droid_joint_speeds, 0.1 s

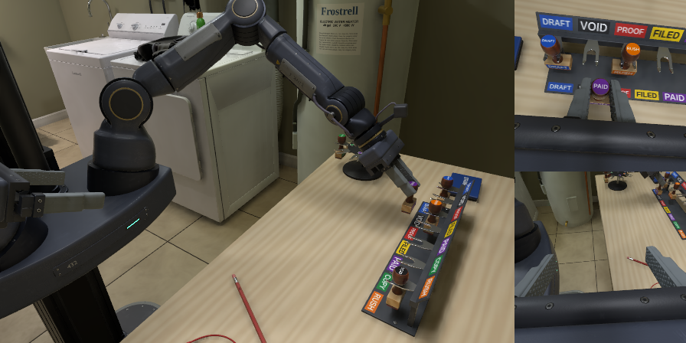R joints 11 -2 0 137 54 59 48, 293 -78 267, 12 88 -45, 99 -11 5, 110. L joints 50 49 36 84 111 -12 16, 649 424 94, 72 -3 -69, -5 -100 0, 22. Torso joints 522. Camera 745 -271 512, -50 71 -49, 83 55 -6

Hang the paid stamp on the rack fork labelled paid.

[-0.01, -0.05, 0.01, -0.02, -0.02, 0.03, 0.07, 0.00, -0.94, -0.34, -1.19, 0.34, -0.59, 0.56, 1.38, 1.00, -0.015]
